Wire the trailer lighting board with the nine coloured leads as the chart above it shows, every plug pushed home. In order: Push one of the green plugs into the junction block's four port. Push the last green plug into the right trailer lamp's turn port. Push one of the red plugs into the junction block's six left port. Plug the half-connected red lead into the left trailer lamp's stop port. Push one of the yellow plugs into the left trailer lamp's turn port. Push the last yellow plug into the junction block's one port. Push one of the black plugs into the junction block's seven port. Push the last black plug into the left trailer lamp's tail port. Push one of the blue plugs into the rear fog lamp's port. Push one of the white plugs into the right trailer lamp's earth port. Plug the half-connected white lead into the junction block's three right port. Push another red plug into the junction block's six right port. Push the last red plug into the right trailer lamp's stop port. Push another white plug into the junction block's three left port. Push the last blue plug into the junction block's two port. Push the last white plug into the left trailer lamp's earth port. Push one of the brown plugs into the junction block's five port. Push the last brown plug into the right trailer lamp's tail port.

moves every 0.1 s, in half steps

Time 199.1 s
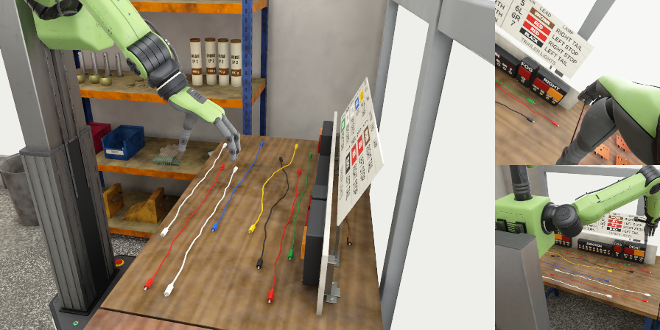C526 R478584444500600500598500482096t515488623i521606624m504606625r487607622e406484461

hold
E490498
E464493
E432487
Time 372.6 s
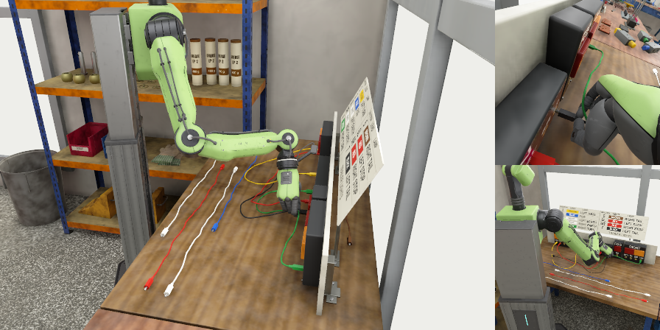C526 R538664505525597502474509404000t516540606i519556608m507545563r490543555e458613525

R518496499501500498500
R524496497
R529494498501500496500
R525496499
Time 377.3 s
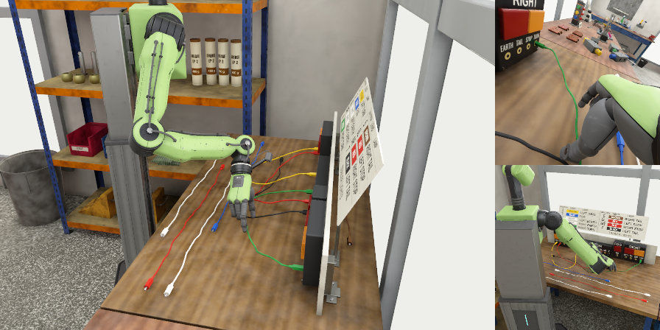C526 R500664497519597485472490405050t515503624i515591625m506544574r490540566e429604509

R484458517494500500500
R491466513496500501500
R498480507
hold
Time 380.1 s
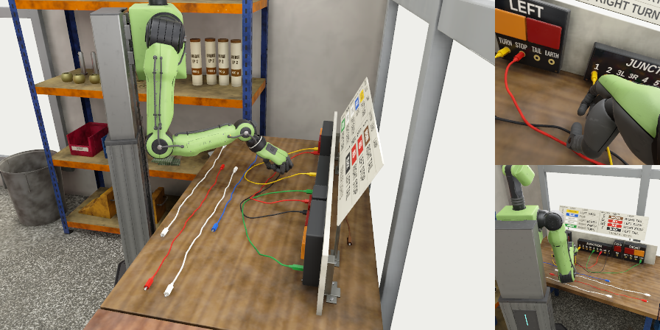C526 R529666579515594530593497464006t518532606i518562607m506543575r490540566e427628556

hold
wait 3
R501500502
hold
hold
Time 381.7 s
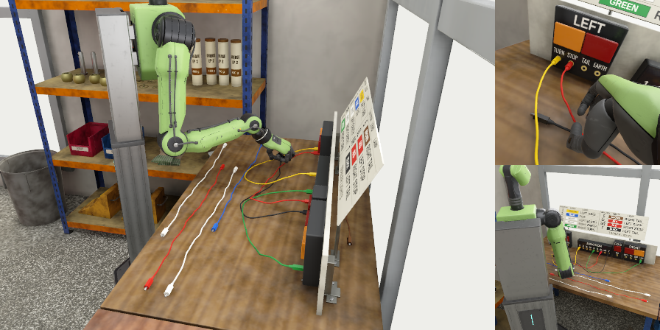C526 R533666603508594532599497484007t518532606i518563608m506543575r490540566e437628561

R500500498
hold
hold
hold
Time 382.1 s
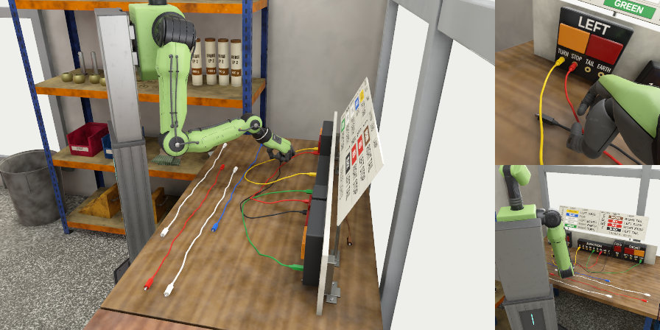C526 R533666604508594532599497484007t518532606i518563608m506543575r490540566e438628561

hold
R499506518506502500500
R498516534514504501500
R497528538514506501500
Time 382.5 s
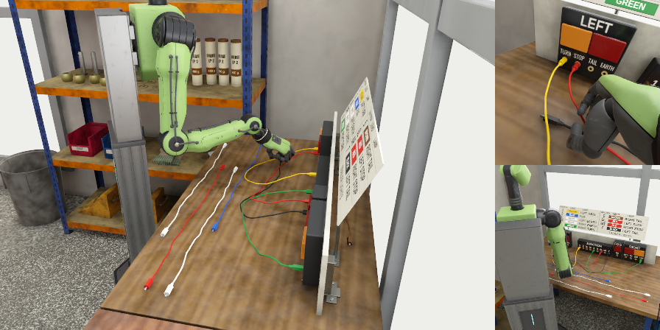C526 R533668607508593536598498483007t518531606i518563608m506543575r490540566e437628564

R496534530510504501500
R499532516
R500528504502500502500
R500516500
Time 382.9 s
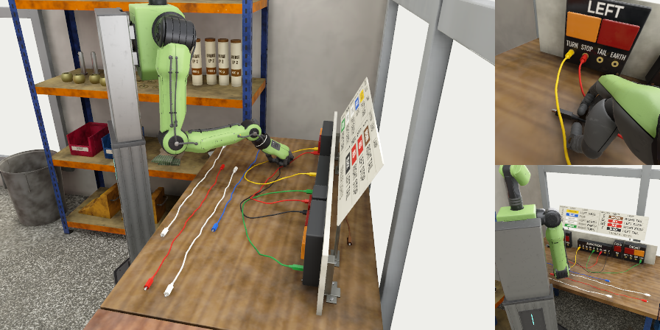C526 R533674611508591540598500481007t518531606i518563608m506543575r490540566e436629567

hold
R498504500t499504500i500496500
Rt500502499i500497499m500500499
Rt500507497i501493497m500500497r500500498
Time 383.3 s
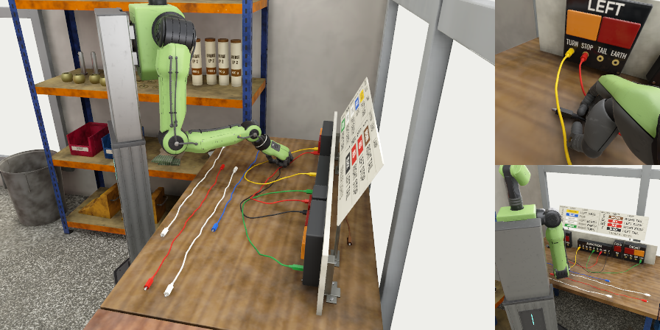C526 R533674611508591541598500481003t518534606i518560607m507543574r490540566e436629567

Rt501511495i502490495r500500497
R500502500t501511496m500500497
R500500500500500500500t501508497i501493497m500500497r500500497
Rt500504499i500496499m500500497r500500497
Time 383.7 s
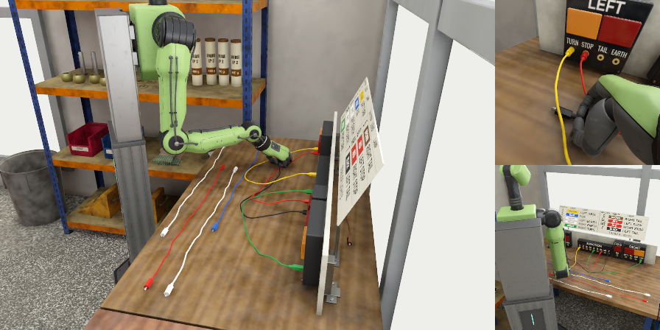C526 R533675611508591540598500481000t518540604i519555605m507544571r490540563e436629567

Rt500501500i500498500m500500497
Rt500502500i500497500m500500497r500500497
Rm500500497
Rt500501500i500498500m500500497r500501498
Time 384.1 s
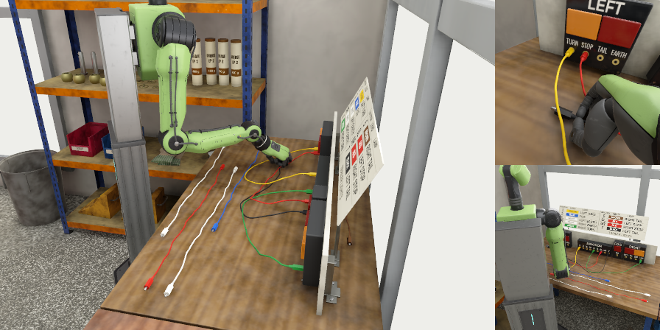C526 R533675611508591540598500481000t518539605i519555606m507544567r490540559e436629567

Rt500502500
Rm500500501r500501500
Rr500501502
Rm500500503r500500502
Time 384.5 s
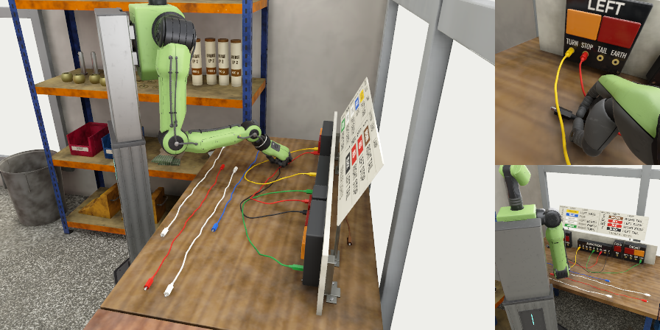C526 R533675611508591540598500481000t518540605i519555607m507544566r490541559e436629567

Rr500500502
Rm500500502
Rt499500500i500499500m500500502r500500502
Rt500496501i500504501m500499503r500499504
R500502500t499493501i499506501m499500505r500499505
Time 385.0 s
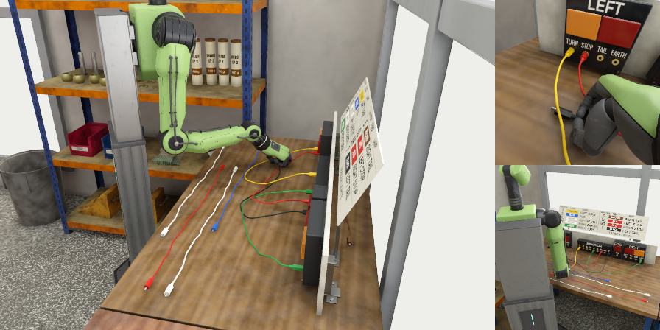C526 R533675611508591540598500481000t518539605i519556607m507543570r490541562e436629567

Rt500493501i499506501
Rt500493501i499506501m500500502
Rm500500501
R500502500t499496502i499504501
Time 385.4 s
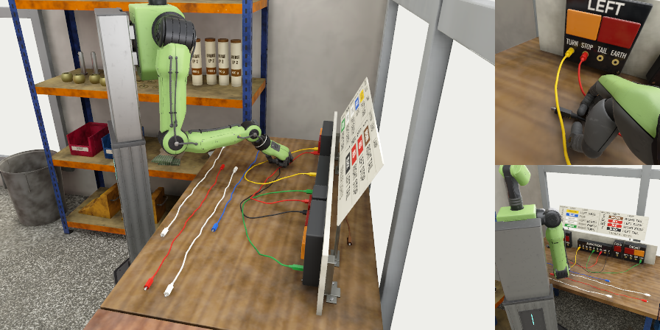C526 R533675611508591540598500481005t518532606i518562607m506543574r490540566e436629567

R500502502
R500502506t500501500i500499500
R501504510t500505498i501494498m500500498r500500498
R503504510t501510496i502490496m500500497r500500497
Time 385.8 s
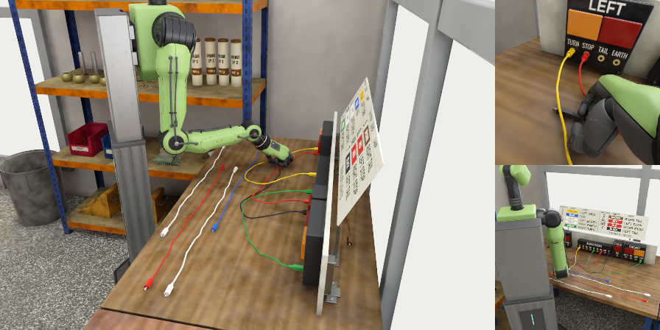C526 R533675612508591541598500481004t518533605i518561607m506543573r490540566e436629568

R502502506500500500500t501511495i502489495m500500497
Rt501509496i502492496m500500497r500500497
R500500500t501505498i501495498m500500497r500500497
Rt500501500i500498500m500500497
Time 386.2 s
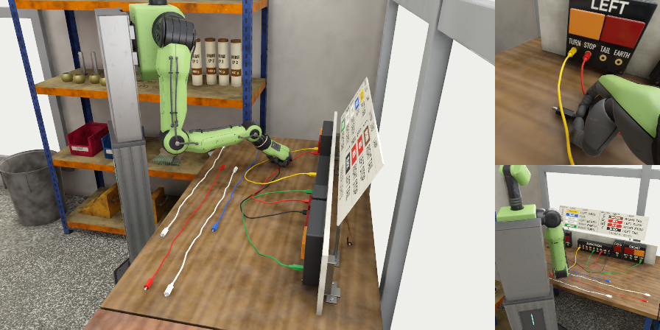C526 R533675613507591541598500481000t518539603i520555605m506543569r490540562e437629569

Rm500500497r500500497
Rt500502500i500497500m500500497
Rm500500497r500501497
Rm500500497
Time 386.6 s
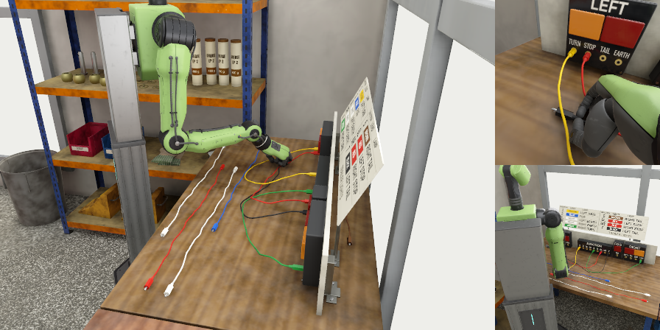C526 R533675613508591541598500481000t518538605i519555606m506543566r490541558e437629569

Rt500505498i500495498m500501498r500501498
Rt500506498i501494498r500501499
Rt500507497i501493497m500501499
Rt501509496i502492496m500501499r499501499
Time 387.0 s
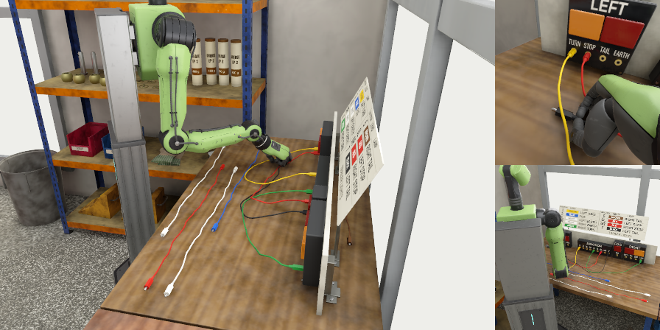C526 R533675613508591541598500481000t518539605i519554607m506544563r490542556e437629569

Rt501510495i502491495
Rt501511494i502490494
hold
hold
